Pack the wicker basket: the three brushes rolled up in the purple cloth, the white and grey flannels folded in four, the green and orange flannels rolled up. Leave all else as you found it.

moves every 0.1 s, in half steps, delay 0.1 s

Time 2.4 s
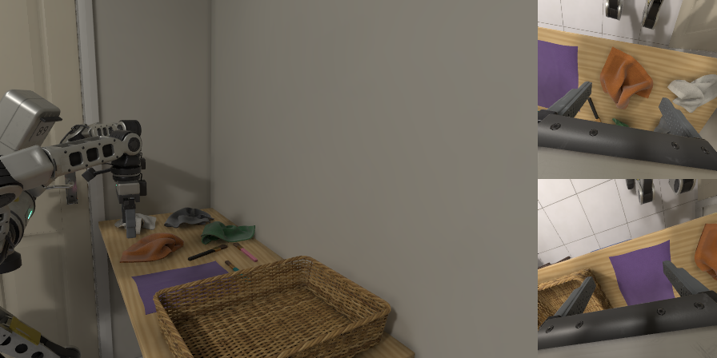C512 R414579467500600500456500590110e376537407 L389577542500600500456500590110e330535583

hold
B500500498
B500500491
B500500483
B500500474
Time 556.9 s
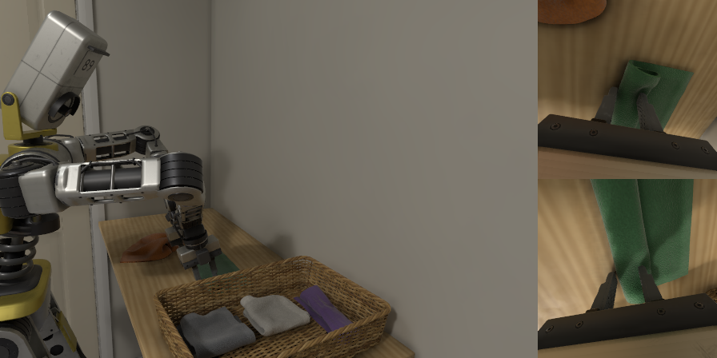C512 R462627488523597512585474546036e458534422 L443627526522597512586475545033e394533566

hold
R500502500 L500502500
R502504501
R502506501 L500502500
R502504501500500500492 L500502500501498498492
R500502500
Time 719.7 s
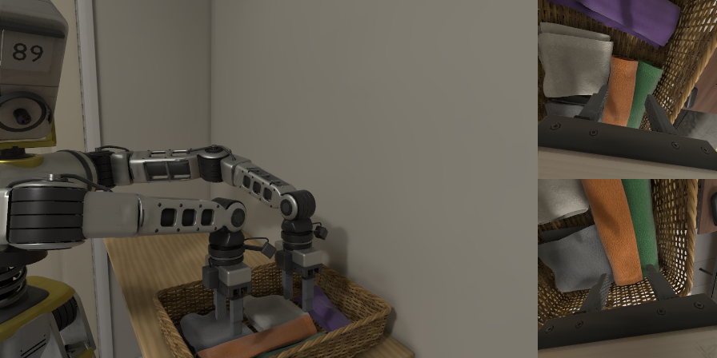C512 R484604406504600492551491415060e432535360 L520604427505600491552490415060e467537483

R486448501499496497540 L488446525498496499530e493460537
R486450501500496500512 L486450525500496500500
R486452501500494500500 L488454525500496500500
R486452501500494500500 L488452525500494500500
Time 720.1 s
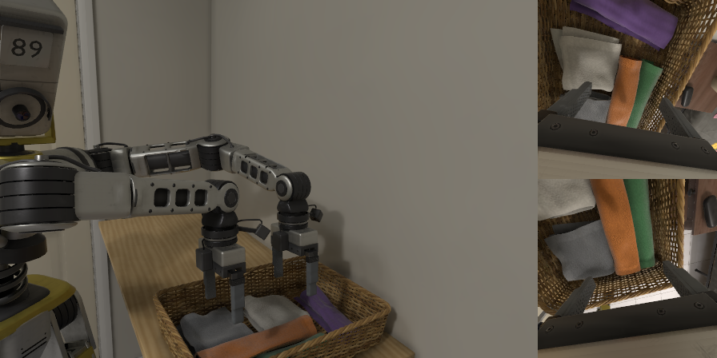C512 R482594406506599491554489416110e430528358 L518594432506599491554490417110e466530490

R475454500500492500500 L480452537500492500500
R465458497500490500500 L470454545500490500500
R462460495500490500500 L467454552500490500500
R462460495500490500500 L467454552499490502500
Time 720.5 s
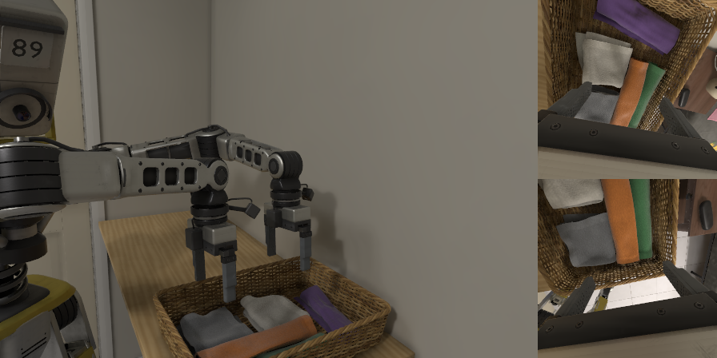C512 R476584406507599492559489420110e428522354 L513583440507599491559489420110e463525500

R463460493499490502500 L467456552499490502500
R463460493499488502500 L465456551502488501500e470478550
R462458495500488500500 L465454551502488501500e468480549
R462458495500490500500 L467454552502490501500e469488547
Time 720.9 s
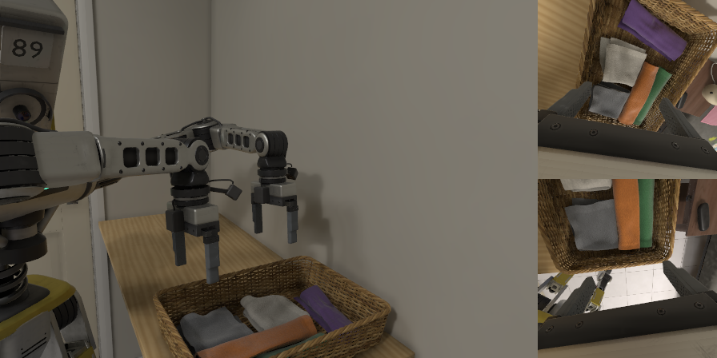C512 R468575404507599492565489425110e424516349 L506573451508599492565489425110e457521512

R462460495499490502500 L467454552499490502500e468490546
R464464494499490502500 L469460547499490502500
R479478497500494500500 L481476531
R494492499 L494492511502498501500
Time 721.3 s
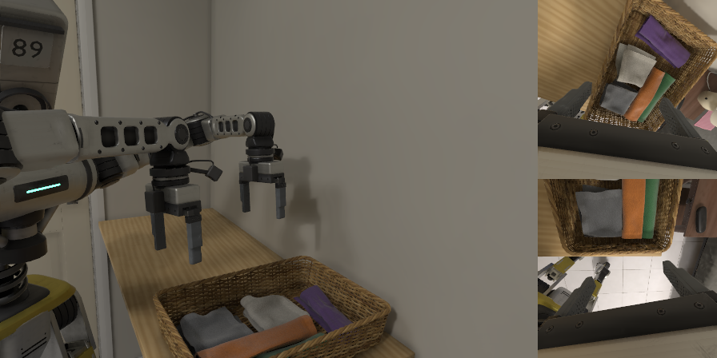C512 R460566403508599492571489430110e420511344 L498563462508599492571489431110e450519523

L500500500
hold
hold
hold
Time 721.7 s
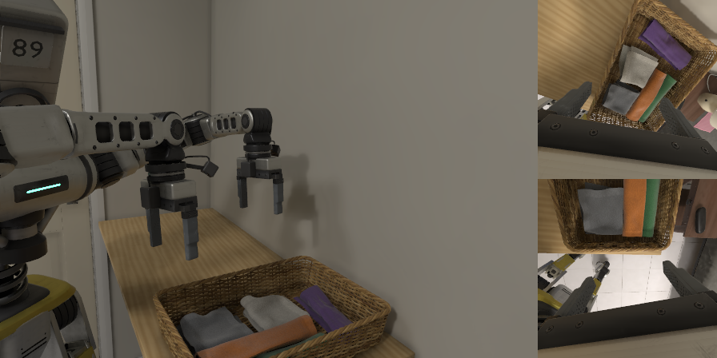C512 R459565403508599493572489431110e419511344 L498562464507599493572490431110e449519523

hold
hold
hold
hold
